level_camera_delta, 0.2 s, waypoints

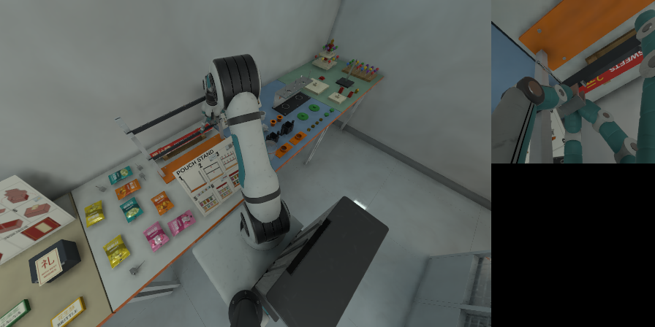R -194 632 745, -20 96 21, -66 -29 70, 11, tips 0 -15 145, 89 -29 145, 8 10 146, -8 10 146, -89 -29 145. Base. Camera 864, 0 82 57, 100 0 0

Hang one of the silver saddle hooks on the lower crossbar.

R500504503501501499489t500511494i500500499m501491497r499492497l500500500 B500500500
